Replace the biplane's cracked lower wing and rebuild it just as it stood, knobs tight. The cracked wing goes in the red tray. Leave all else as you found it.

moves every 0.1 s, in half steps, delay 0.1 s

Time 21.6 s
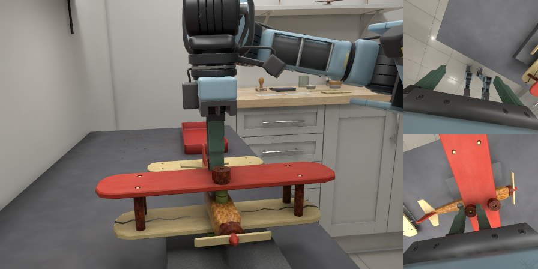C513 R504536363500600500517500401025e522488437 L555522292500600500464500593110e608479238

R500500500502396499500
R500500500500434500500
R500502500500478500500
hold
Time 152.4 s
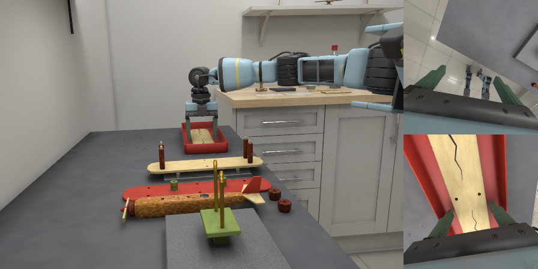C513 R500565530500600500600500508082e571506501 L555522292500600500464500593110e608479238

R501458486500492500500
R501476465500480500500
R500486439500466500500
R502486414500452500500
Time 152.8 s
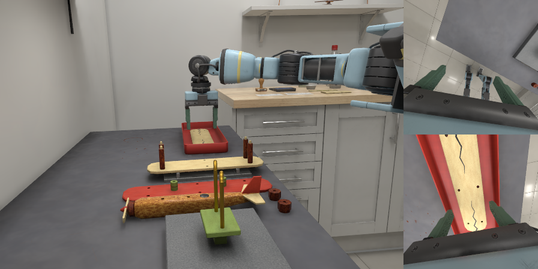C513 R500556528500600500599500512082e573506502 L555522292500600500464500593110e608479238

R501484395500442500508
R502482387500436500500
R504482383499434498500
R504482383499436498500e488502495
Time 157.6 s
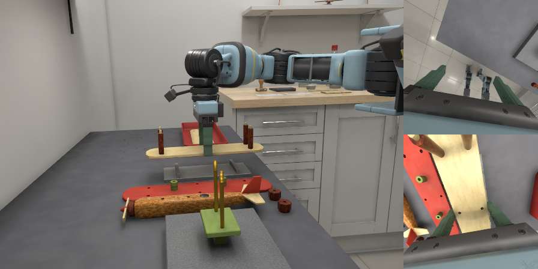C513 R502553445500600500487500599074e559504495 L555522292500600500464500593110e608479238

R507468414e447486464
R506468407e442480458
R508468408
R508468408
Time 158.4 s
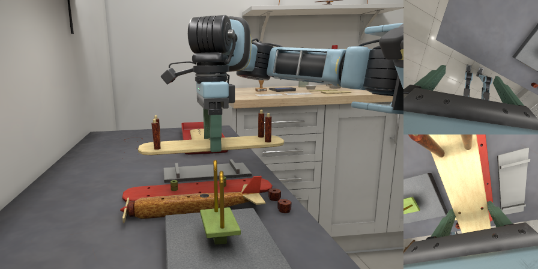C513 R505540409499600500487499599074e537499475 L555522292500600500464500593110e608479238

R506468410500502500500e460472426
R507470414
R506474425
R506482447
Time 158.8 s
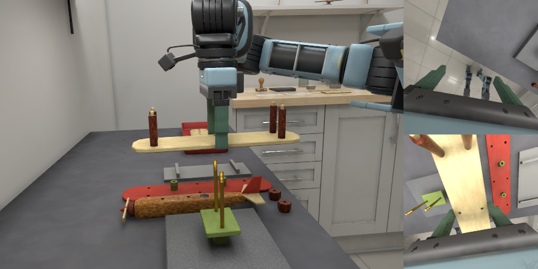C513 R506533386499600501488499599074e527493458 L555522292500600500464500593110e608479238

R502486466
R501492483
hold
hold
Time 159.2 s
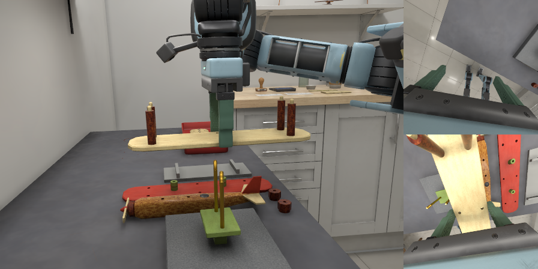C513 R507530378500600500488499599074e524491451 L555522292500600500464500593110e608479238

hold
R498500483
R496500461
R493500440
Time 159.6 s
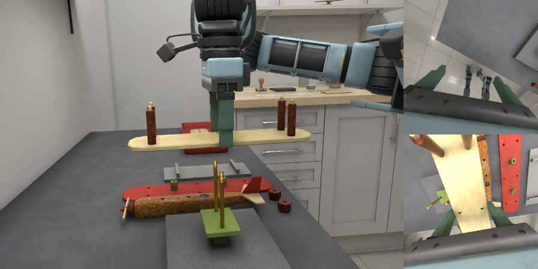C513 R507530378499600500488500599074e524491449 L555522292500600500464500593110e608479238

R492500427
R492500430
R494500441
R497506463
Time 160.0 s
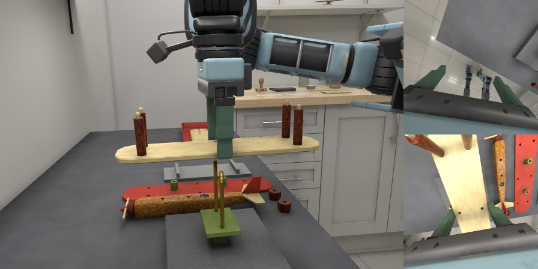C513 R505530362500600501488499599074e521490435 L555522292501600500464500593110e608479238

R498512483
R499516496
R500516500
R500516500
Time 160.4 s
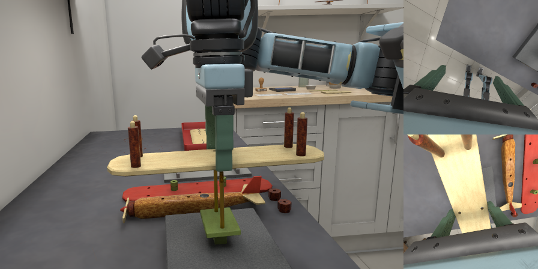C513 R505532357499600500488500599074e520491430 L555522292500600500464500593110e608479238

R500514500
R500510500
hold
hold
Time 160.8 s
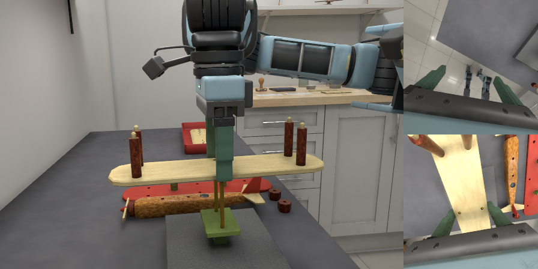C513 R505535357499600500488500599074e520493431 L555522292500600500464500593110e608479238

hold
R498502501
R498508501
R501512502
R501510502
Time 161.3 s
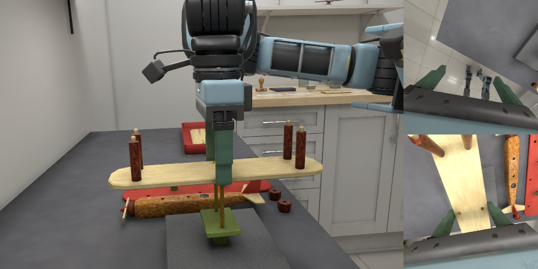C513 R505537357499600500488500599074e520493431 L555522292500600500464500593110e608479238

R500506500
hold
hold
R500498500
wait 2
R500498500
hold
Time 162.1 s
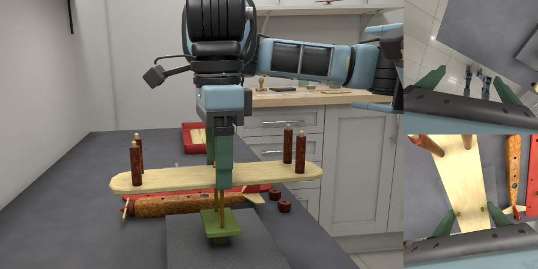C513 R505538357499600500488500599074e520494431 L555522292500600500464500593110e608479238

hold
R500516500e500498503
R500534500e500510506
R500548500e498520504
R500552500e497526500
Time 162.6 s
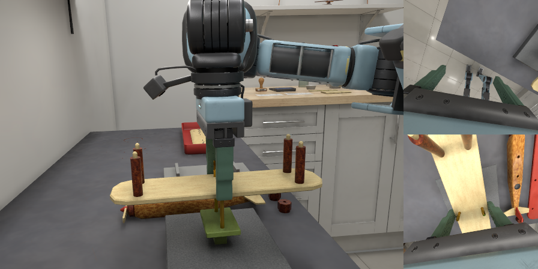C513 R505543357499600500488500599074e520495432 L555522292501600500464500593110e608479238

R500546500e498526504
R501536502e498518501
R500522500
R500516500
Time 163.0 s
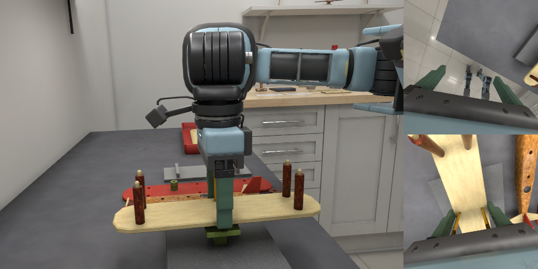C513 R505552357500600500488500599074e519500432 L555522292501600500464500593110e608479238

hold
R500502500
hold
hold
R500500500500500500512
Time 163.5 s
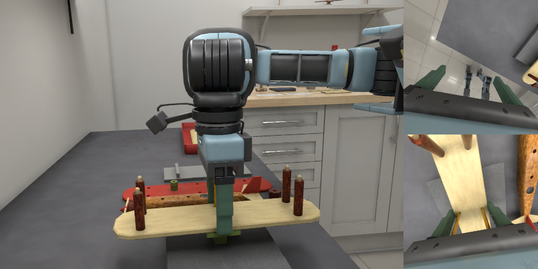C513 R505554357499600500488500599074e519501432 L555522292500600500464500593110e608479238

hold
hold
hold
R500492500
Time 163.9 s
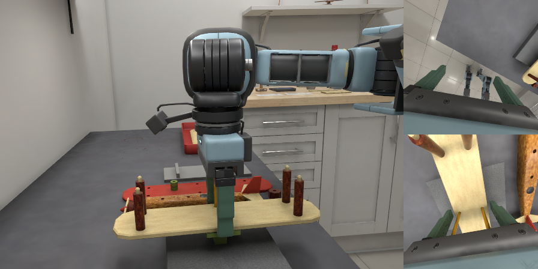C513 R505554357499600500488500599086e519501432 L555522292500600500464500593110e608479238

R500478500
R502458499
R502438499
R500426500
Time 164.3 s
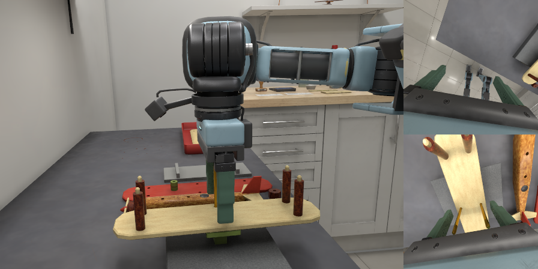C513 R505549357499600500488500599086e519499432 L555522292500600500464500593110e608479238

R501422502
R498430507
R493446517
R485472534
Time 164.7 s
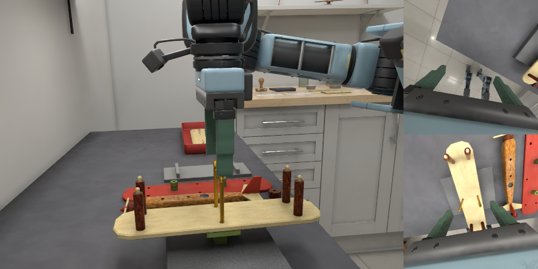C513 R505532358499600500488500599086e520492431 L555522292500600500464500593110e608479238

R477498552
R472516565500500500464
R468526570e511510562
R470528572
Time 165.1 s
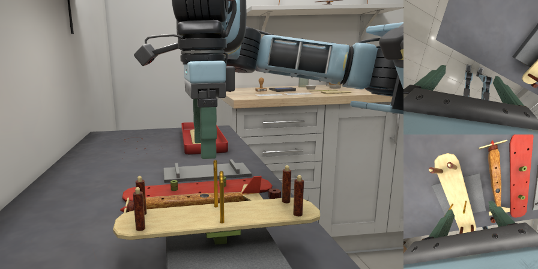C513 R499532370499600500488500599073e521492440 L555522292500600500464500593110e608479238

R470526572
R470528569
R470528569
R475538559500500497500
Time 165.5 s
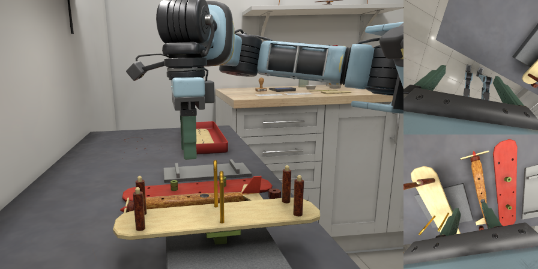C513 R493538386500600500488500599050e525495453 L555522292500600500464500593110e608479238

R483550539
R492562518
R497568505
R498560501
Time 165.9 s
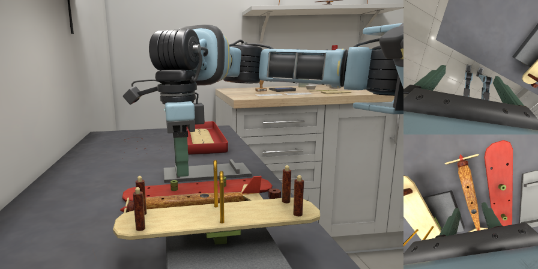C513 R489550393501600500488500599050e527500459 L555522292500600500464500593110e608479238

R500542500
R500524500
R500510500
hold
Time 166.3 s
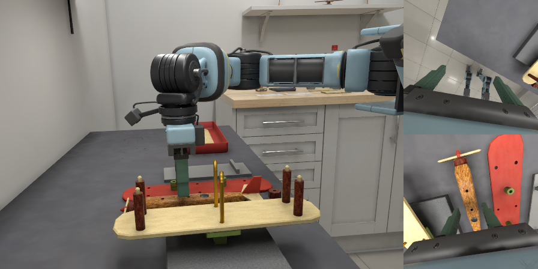C513 R489558393501600500488500599050e527505460 L555522292500600500464500593110e608479238

hold
R500520500
R500538500
R500544500e500510500
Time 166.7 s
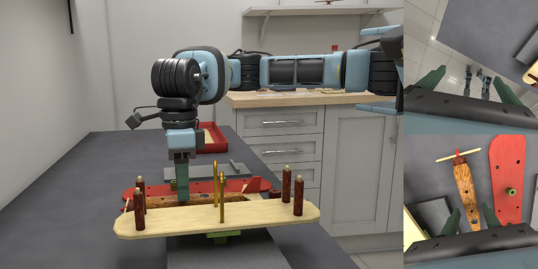C513 R489561393501600500488500599050e527505460 L555522292500600500464500593110e608479238

R500538500
R500522500
R500508500
hold
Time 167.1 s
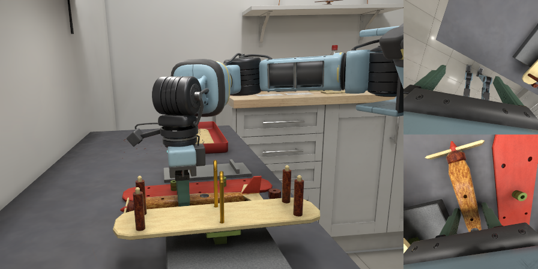C513 R489567393501600500488500599050e527508460 L555522292500600500464500593110e608479238

R500500500500500500479
hold
hold
hold
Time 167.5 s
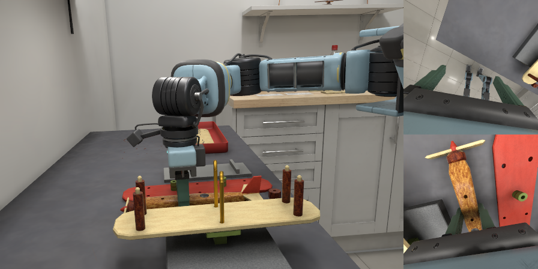C513 R489568393501600500488500599034e527508460 L555522292500600500464500593110e608479238

hold
R500498500500500500494
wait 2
R500480500
R500458500
R502430499
R502410499500498500500
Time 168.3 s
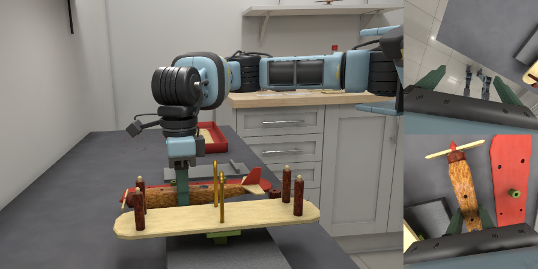C513 R489561393501600500488500599034e527506460 L555522292500600500464500593110e608479238

R506396495501490502500
R514396485500476500500
R527416471500446500500e494462481
R541442459500420500500e493470474
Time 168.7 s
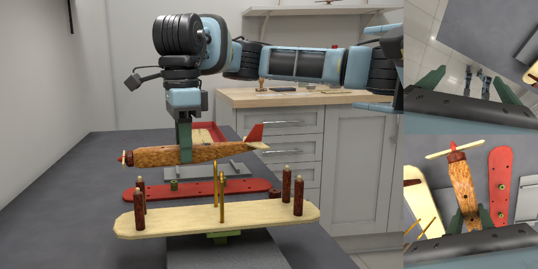C513 R492539391500600500474500597034e527498458 L555522292500600500464500593110e608479238

R550458451500406500500e491480471
R553464448500402500500e488488465
R553464448500400500500e488486462
R552468450502402499500e490482461
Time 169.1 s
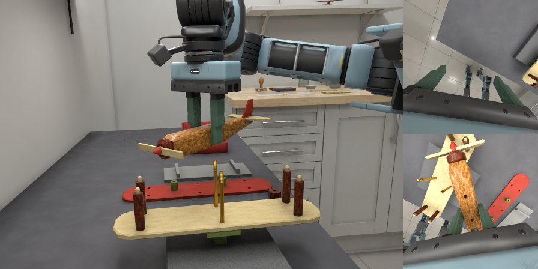C513 R503530380500600500416500555034e525493452 L555522292501600500464500593110e608479238

R543476458500416500500e496470471
R533486468500432500500e499474477
R518502481499450498500e498494489
R506520495500468497500e497508497
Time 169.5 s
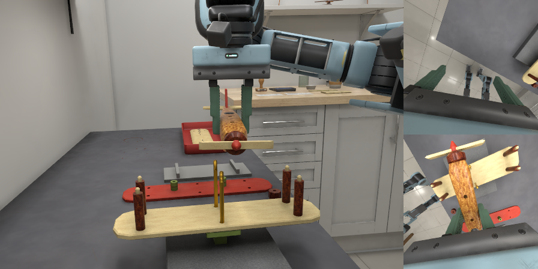C513 R511526372500600501400500498034e523488445 L555522292501600500464500593110e608479238

R500516500500484500500e498508501
hold
hold
hold
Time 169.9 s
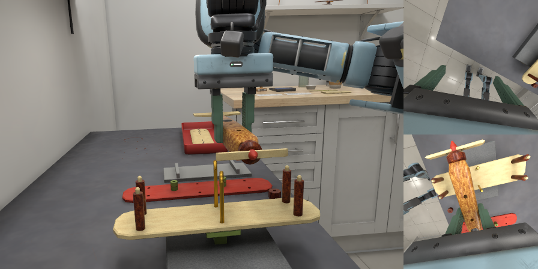C513 R511528371500600501401500487034e523490445 L555522292500600500464500593110e608479238

R491500487
R481500472
R474500459
R471498451
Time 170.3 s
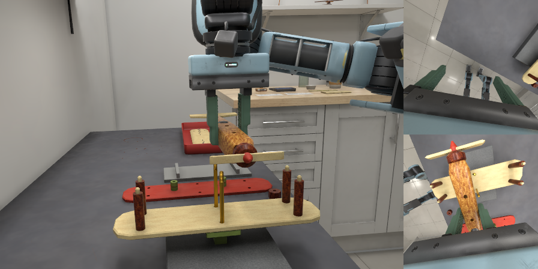C513 R509529367500600501401500488034e522490442 L555522292500600500464500593110e608479238

R477502462
R487508479
R493512492
R499514498
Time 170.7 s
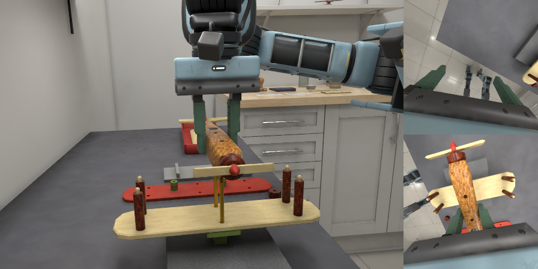C513 R504530360500600501401500488034e521490433 L555522292500600500464500593110e608479238

R500516500
R500516500
hold
R500502500
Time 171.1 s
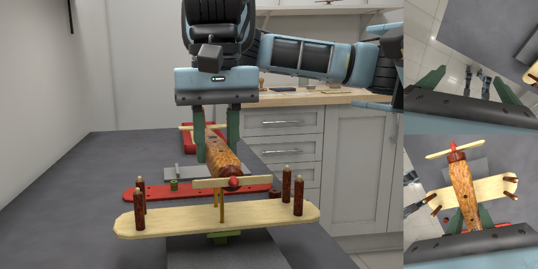C513 R504533360500600501401500488034e520491434 L555522292500600500464500593110e608479238

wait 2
R500504500
R500510500
R500514500
R500514500
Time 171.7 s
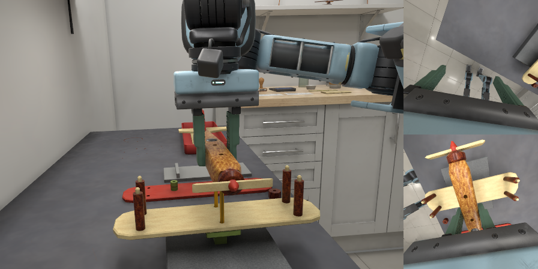C513 R504534360500600501401500488034e520492434 L555522292500600500464500593110e608479238

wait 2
R501502502
hold
R501500504
R501500504500500500500
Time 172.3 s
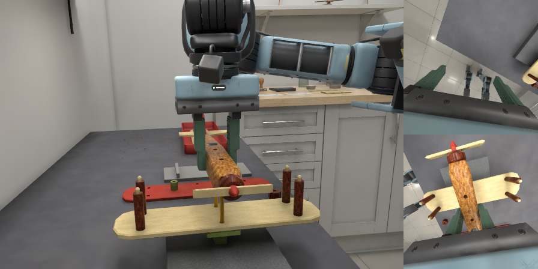C513 R504536360500600501401500488034e520493434 L555522292500600500464500593110e608479238

R500502500
R500504500
hold
hold
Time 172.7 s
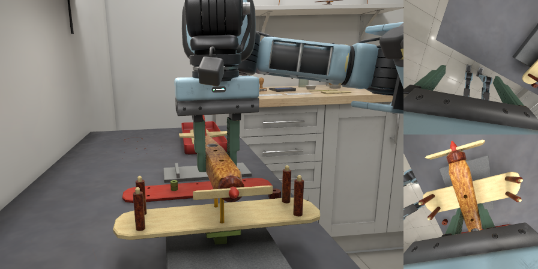C513 R504536361500600500401500488034e520493434 L555522292500600500464500593110e608479238

hold
R500514500
R500530500
R500542500
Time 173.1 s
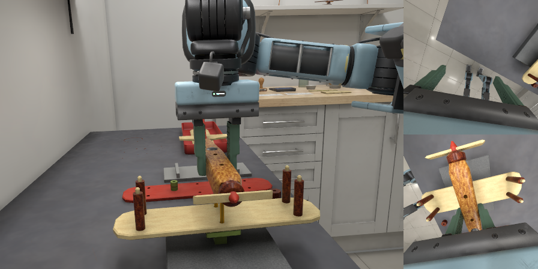C513 R504539361499600501401500488034e520494435 L555522292500600500464500593110e608479238

R500544500
R500538500
R500530500
R500522500e500504503
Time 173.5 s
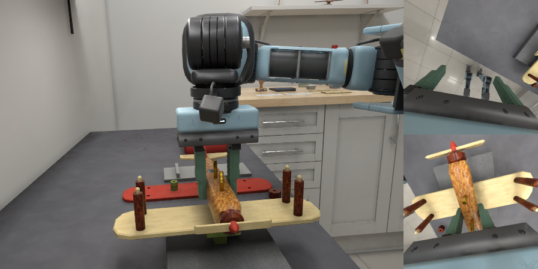C513 R504548361500600501401500488034e520499435 L555522292500600500464500593110e608479238

R500514500
R500506500
hold
hold
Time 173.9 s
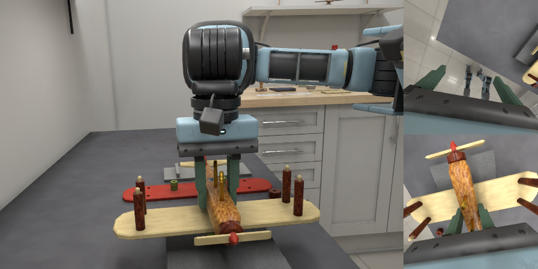C513 R504551361500600501401500488034e520500435 L555522292500600500464500593110e608479238

hold
R500500500500500500514
hold
hold
hold
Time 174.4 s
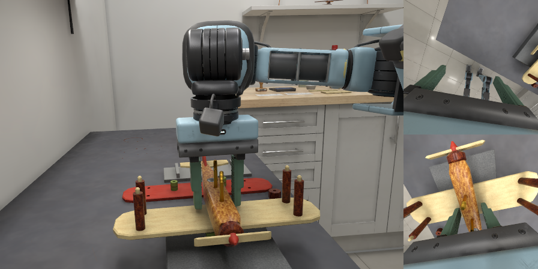C513 R504551361499600501401500488048e520500435 L555522292500600500464500593110e608479238

R500492500
R500478500
R500466500
R500462500
